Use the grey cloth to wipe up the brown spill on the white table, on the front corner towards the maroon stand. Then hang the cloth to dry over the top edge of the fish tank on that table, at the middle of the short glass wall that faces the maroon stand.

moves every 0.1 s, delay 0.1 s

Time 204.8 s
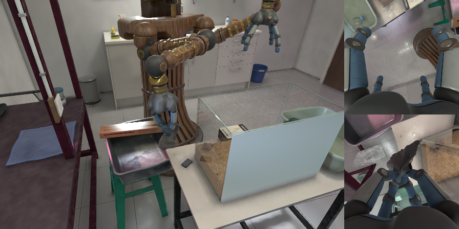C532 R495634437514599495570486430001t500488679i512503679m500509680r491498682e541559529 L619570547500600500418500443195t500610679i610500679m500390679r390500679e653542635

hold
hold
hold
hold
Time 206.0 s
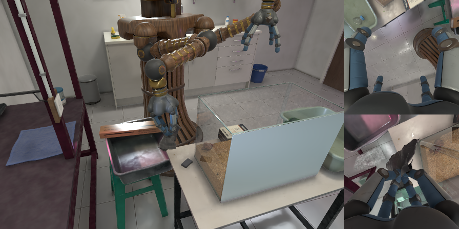C532 R496640442518598493563484424001t500488679i512503679m500509680r491498682e543560530 L619570546500600500418500443195t500610679i610500679m500390679r390500679e653542635

R503534529499516494500
R504537528500516494500
R506539527500515494500
R509540522500510496500t500516490i476497484m500474482r529502481
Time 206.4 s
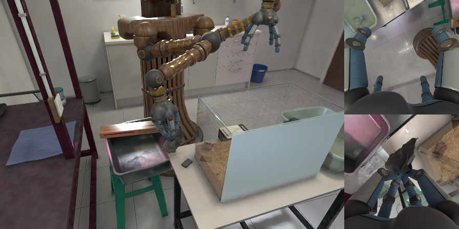C532 R498655453524596487541478412001t500488679i512503679m500509680r491498682e549563537 L619570547500600500418500443195t500610679i610500679m500390679r390500679e653542635

R511540518500506498500t500519488i471497481m500470479r534502477
R512540514t500522486i468497477m500466475r538502473
R512539511t500525483i464497473m501462470r542502468e509528506
R512535510t500528481i461497469m501459466r545502464
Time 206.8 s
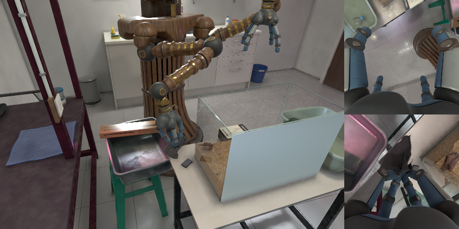C532 R504675461526595485533476409001t500488679i512503679m499509680r491498682e554574542 L619570547500600500417500443195t500610679i610500679m500390679r390500679e653542635

R512530511t500530478i457497465m501455462r548502459
R511518511
R510505510t500525482i463497472m501461469r542501467
R509499508t500521486i469497478m501467476r536502474
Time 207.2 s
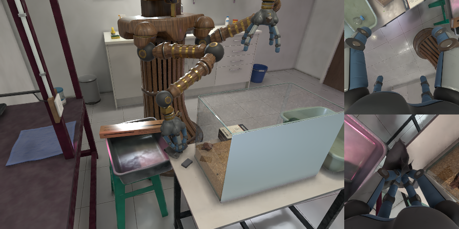C532 R509684465526595485534477409000t500489679i511503679m499509680r491498682e557579546 L619570547500600500418500443195t500610679i610500679m500390679r390500679e653542635

R509498506t500515491i477497485m501475483r528502482
R510495504i478497486m501476484r527502483
R509489502500499500500t500515491
R501477497500497500500
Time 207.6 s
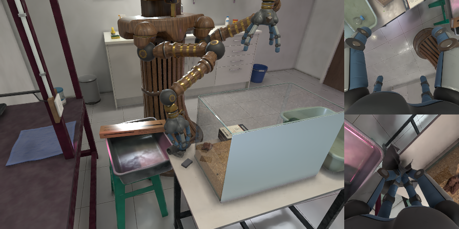C532 R514681467526595485534476409001t500488679i512503679m500509680r491498682e559576551 L619570547500600500418500443195t500610679i610500679m500390679r390500679e653542635

R492464492500496501500
R486455487500495502500
R485452485500494502500t500516490i476497484m500474482r529502481
R487454482500490503500t500519488i471497481m500470479r534502477
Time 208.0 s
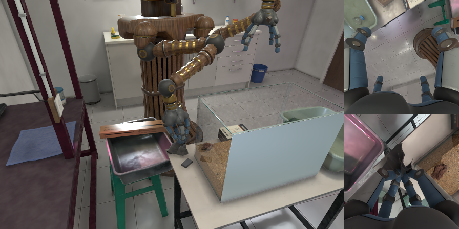C532 R510663463525596486541477412001t500488679i512503679m499509680r491498682e556566549 L619570547500600500418500443195t500610679i610500679m500390679r390500679e653542635

R489459480499486503500t500522486i468497477m501466475r538502473
R492468479499484503500t500525483i464497473m501462470r542502468
R494475479498483503500t500527481i461497469m501459466r545502464
R495478479498482504500t500530478i457497465m501456462r548502459
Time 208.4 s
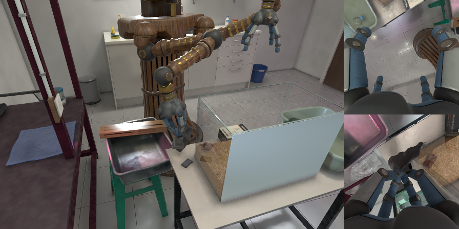C532 R506649454522597490562478425000t500489679i512503679m499509680r491498682e551561543 L619570547500600500418500443195t500610679i610500679m500390679r390500679e653542635

R496478479498482504500
R496479479498482503500
R496479480498482502500
R495478480498483503500
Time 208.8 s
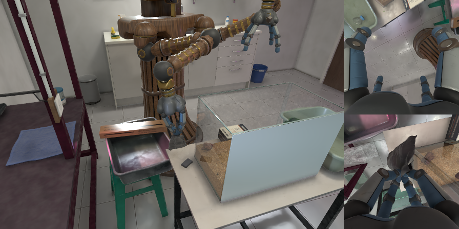C532 R505639444519598494581480445000t500489679i512503679m499508680r491498682e547558536 L619570547500600500418500443195t500610679i610500679m500390679r390500679e653542635

R496478480498483503500
R496479479498482503500
R496479479497482503500t500527481i461497469m501459466r545502464
R496479480497483503500t500530478i458497465m501456462r548502459
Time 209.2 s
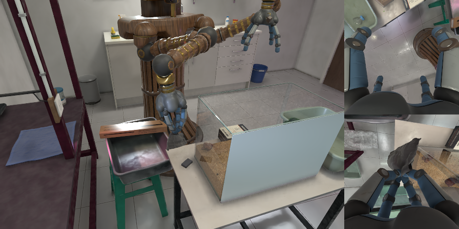C532 R503630435516599496594484470000t500489679i512503679m499508680r491498682e541556530 L619570547500600500418500443195t500610679i610500679m500390679r390500679e653542635

R496478481498483503500
R496479482498484502500
R496482484498486502500t500527481i461497469m501459466r545502464
R497488488498490502500t500526481i462497470m501460467r544502465
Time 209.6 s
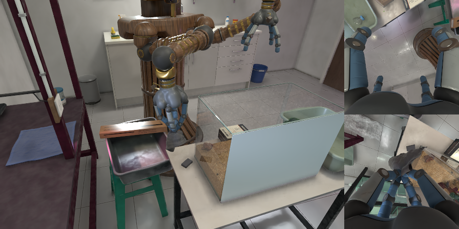C532 R502622428513599496599487491000t500489679i512503679m499508680r491498682e537554526 L619570547500600500418500443195t500610679i610500679m500390679r390500679e653542635

R499492493499494501500t500521486i469497478m501467476r536502474
R499496498499497500500t500515491i476497485m501475483r528502482
Rt500514491i478497486m501476484r527502483
hold
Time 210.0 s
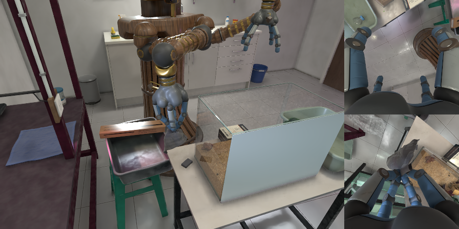C532 R502620425512599496599488500001t500488679i512503679m500509680r491498682e535553524 L619570547500600500418500443195t500610679i610500679m500390679r390500679e653542635

Rt500515491
hold
hold
hold
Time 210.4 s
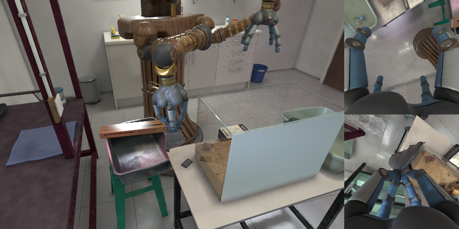C532 R502620425512599496599488500001t500488679i512502679m500509680r491498682e535553524 L619570547500600500418500443195t500610679i610500679m500390679r390500679e653542635

hold
hold
hold
hold
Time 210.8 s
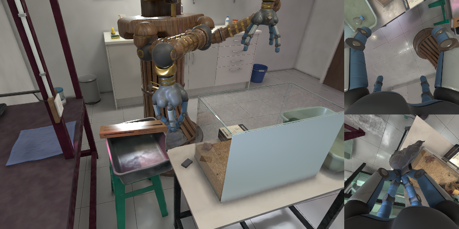C532 R502620425512599496599488500001t500488679i512502679m500509680r491498682e535553524 L619570547500600500418500443195t500610679i610500679m500390679r390500679e653542635

hold
hold
hold
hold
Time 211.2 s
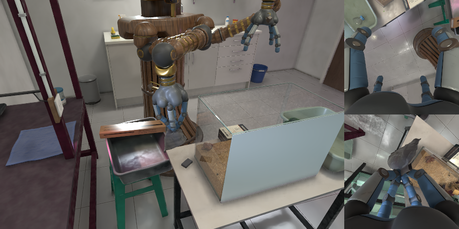C532 R502620425512599496599488499001t500488679i512502679m500509680r491498682e535553524 L619570547500600500418500443195t500610679i610500679m500390679r390500679e653542635

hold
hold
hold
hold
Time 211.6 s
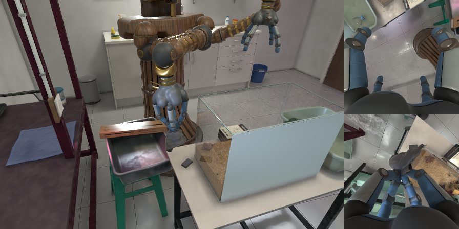C532 R502620425512599496599488499001t500488679i512502679m500509680r491498682e535553524 L619570547500600500418500443195t500610679i610500679m500390679r390500679e653542635

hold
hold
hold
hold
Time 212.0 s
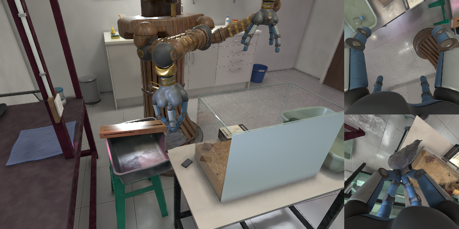C532 R502620425512599496599488499001t500488679i512502679m500509680r491498682e535553524 L619570547500600500418500443195t500610679i610500679m500390679r390500679e653542635

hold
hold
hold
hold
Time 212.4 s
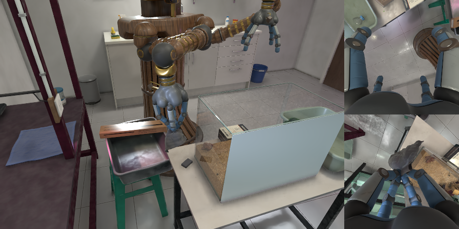C532 R502620425512599496599488499001t500488679i512502679m500509680r491498682e535553524 L619570547500600500418500443195t500610679i610500679m500390679r390500679e653542635

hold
R501495499
R504491496500499500500
R508483492500498500500
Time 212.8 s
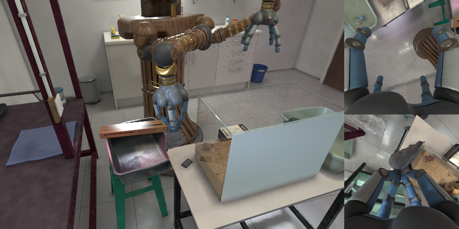C532 R503618424512599496599488500001t500488679i512502679m500509680r491498682e534552524 L619570547500600500418500443195t500610679i610500679m500390679r390500679e653542635

R512476489500497500500
R517468485499497500500
R521462482499496500500
R523458480499496500500t500517490i475498484m500474482r529502481
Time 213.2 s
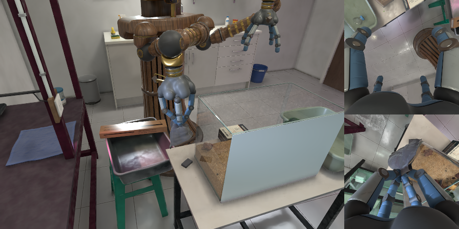C532 R510605417511599496599489505001t500488679i512502679m500509680r491498682e529548520 L619570547500600500418500443195t500610679i610500679m500390679r390500679e653542635

R523457479499496500500t500520488i471498481m500470479r534502477
R522459481499496500500t500522486i467498477m500466475r538502473
R522463483499496500500t500526482i463497471m500461469r543502467
R527471489499496501500t500528479i459497467m501458464r546502462
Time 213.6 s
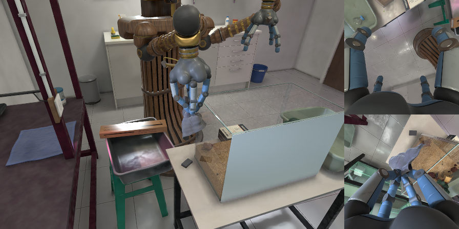C532 R519589410510599496599491510000t500488679i512503679m499509680r491498682e521546515 L619570546500600500418500443195t500610679i610500679m500390679r390500679e653542635

R534479496499498502500t500530478i457497465m501456462r548502459
R537488503499499503500
R536496507499499503500
R529505510499500503500r548502459
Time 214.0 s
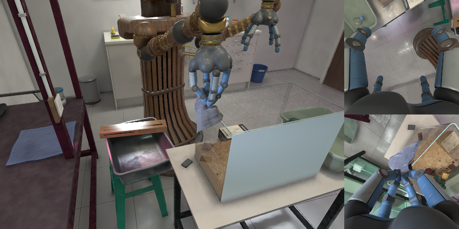C532 R534582408504600496599496513000t500489679i512503679m499508680r491498682e512545509 L619570546500600500418500443195t500610679i610500679m500390679r390500679e653542635

R520512513499500502500t500527481i461497469m501460467r544502464
R512516514t500521486i468497477m501467475r537502473
R506517514t500516490i476497484m501474482r529502481
R504517512t500515491i477497486m500476484r527502483 L499499501
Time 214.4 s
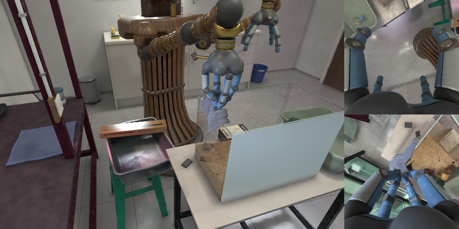C532 R542588414502600495599498513001t500488679i512503679m500509680r491498682e524548517 L619570547500600500417500443195t500610679i610500679m500390679r390500679e653542635

R504515510
R505513508t500515491i477497486
R507511507
R507509507
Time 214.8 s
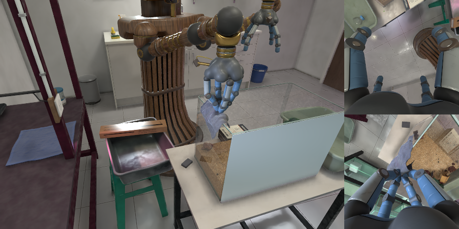C532 R545594417502600495599499513001t500488679i512503679m500509680r491498682e531550522 L619570547500600500418500443195t500610679i610500679m500390679r390500679e653542635

R506507506500500501500
R502504504
R500502502
hold
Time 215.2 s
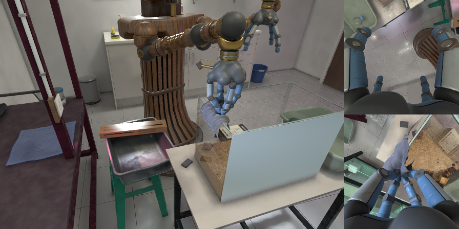C532 R547597418501600495599500513001t500488679i512503679m500509680r491498682e533551523 L619570547500600500418500443195t500610679i610500679m500390679r390500679e653542635

hold
hold
hold
hold
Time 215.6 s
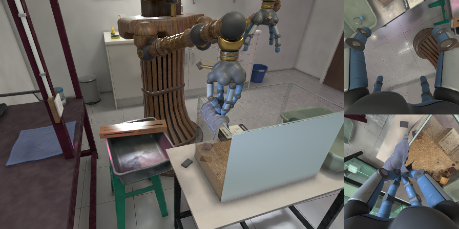C532 R547597418501600495599500513001t500488679i512503679m500509680r491498682e533551523 L619570547500600500418500443195t500610679i610500679m500390679r390500679e653542635

hold
hold
hold
hold
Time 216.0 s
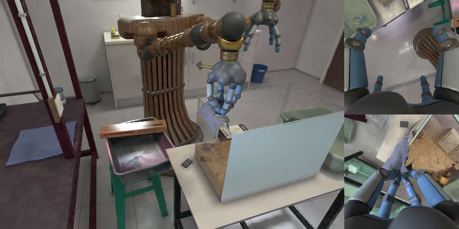C532 R547597418501600495599499513001t500488679i512503679m500509680r491498682e533551523 L619570547500600500418500443195t500610679i610500679m500390679r390500679e653542635

R500499501t500514492i479497487m500478486r525502484
R500500501t500504495i491497492m500491491r511502490
R501500502t500488499i509497498m500512498r489502497
Rt500481501i519498500m501526502r479502499
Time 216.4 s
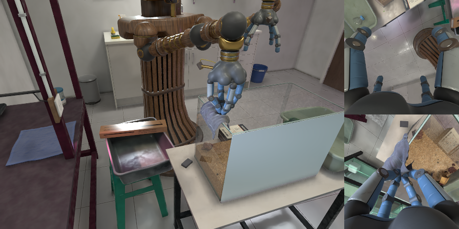C532 R548597419501600495599499513004t500486677i513502677m500510677r490498680e534551523 L619570547500600500418500443195t500610679i610500679m500390679r390500679e653542635

R501498502t500480502i521498502m501523502r473502501
R500496501t500489501i515500502m500515501r483501500
R500493501500500498500i506500501r493500499
R498489501500500497500i501500500
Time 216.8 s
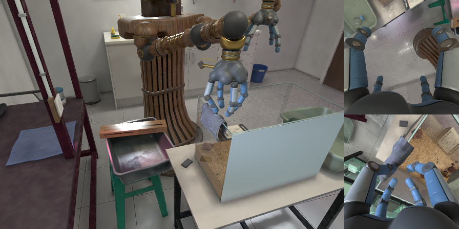C532 R549595419502600495599499513045t500467679i533500679m500532679r467500679e533550523 L619570547500600500418500443195t500610679i610500679m500390679r390500679e653542635

R498480500500500495500
R497472499501500492500
R493466498501500491500t500501500
R485466496501500491500
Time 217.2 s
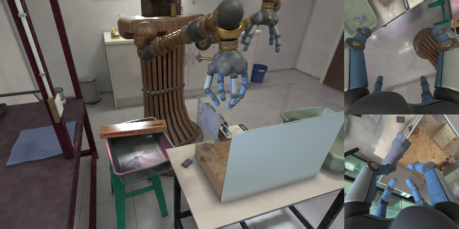C532 R548586418510599495599490513045t500467679i533500679m500532679r468500679e529546522 L619570547500600500418500443195t500610679i610500679m500390679r390500679e653542635

R471474492
R456484488500500497500
R449489487
R450490488
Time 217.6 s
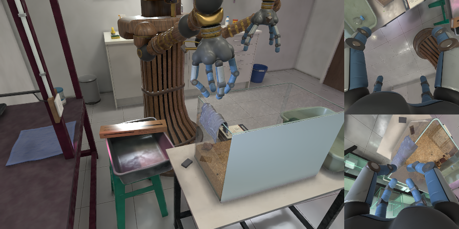C532 R532576413517598496598483513044t500468679i533500679m500532679r468500679e517539515 L619570547500600500418500443195t500610679i610500679m500390679r390500679e653542635

R458492490
R467494493
R477495496
R486497498
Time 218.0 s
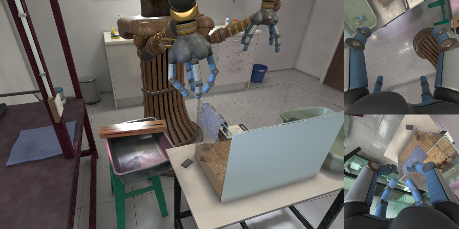C532 R517573409518598496598483513044t500468679i533500679m500532679r468500679e508538511 L619570546500600500418500443195t500610679i610500679m500390679r390500679e653542635

R494498500
hold
hold
hold
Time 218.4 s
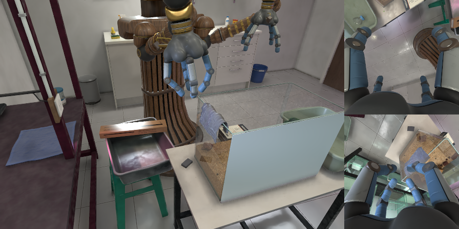C532 R516573408518598496598483513044t500468679i533500679m500532679r468500679e507538510 L619570546500600500418500443195t500610679i610500679m500390679r390500679e653542635

R499500501
hold
hold
hold
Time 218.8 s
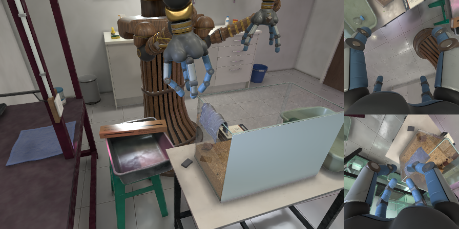C532 R516573408517598496598483513044t500468679i533500679m500532679r468500679e507538510 L619570546500600500417500443195t500610679i610500679m500390679r390500679e653542635

hold
hold
hold
hold
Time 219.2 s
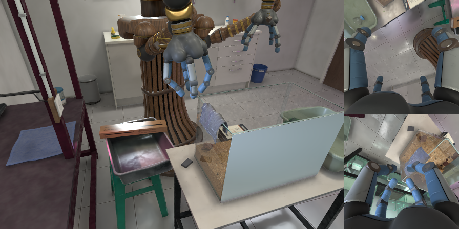C532 R516573408517598496598483513044t500468679i533500679m500532679r468500679e507538510 L619570546500600500418500443195t500610679i610500679m500390679r390500679e653542635

hold
hold
hold
hold
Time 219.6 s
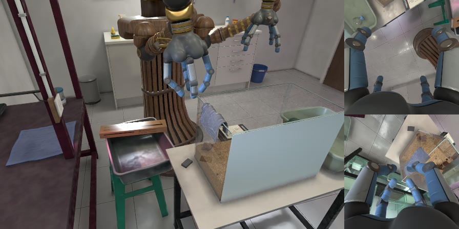C532 R516573408517598496598483513044t500468679i533500679m500532679r468500679e507538510 L619570546500600500418500443195t500610679i610500679m500390679r390500679e653542635

hold
hold
hold
hold
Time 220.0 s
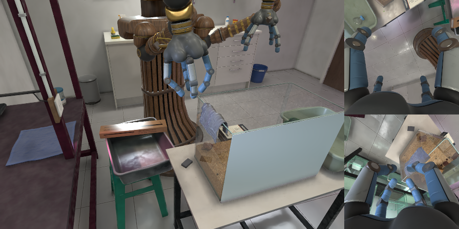C532 R516573408517598496598483513044t500468679i533500679m500532679r468500679e507538510 L619570546500600500418500443195t500610679i610500679m500390679r390500679e653542635

hold
hold
hold
hold
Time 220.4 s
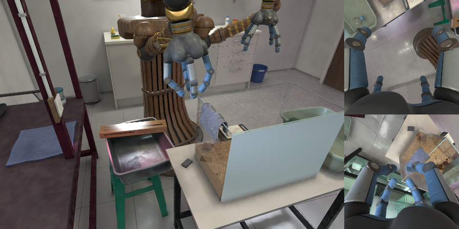C532 R516573408517598496598483513044t500468679i533500679m500532679r468500679e507538510 L619570546500600500418500443195t500610679i610500679m500390679r390500679e653542635

done
